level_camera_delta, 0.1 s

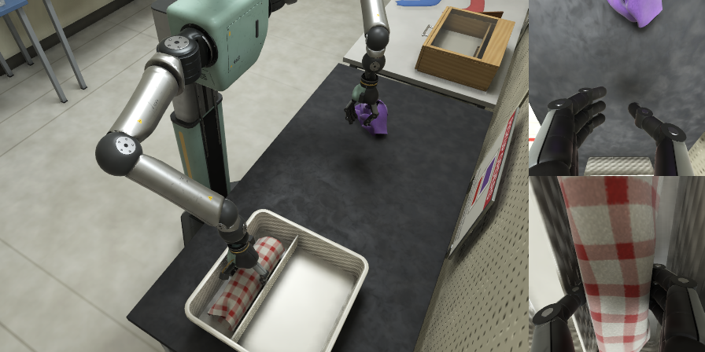R -42 1103 541, 19 98 -11, -84 22 49, 65, tips 0 -46 145, 23 36 146, 0 36 147, -23 36 147. L 358 974 1111, -3 99 -12, 85 -4 -53, 32, tips 0 26 145, 23 -24 146, 0 -24 147, -23 -24 146. Base. Camera 1147, 0 76 65, 100 0 0

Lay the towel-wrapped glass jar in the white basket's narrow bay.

R499503501500500500485t500508500i500501500m500501500r500502500 L500500500t500500500i500500500m500500500r500500500 B500500500
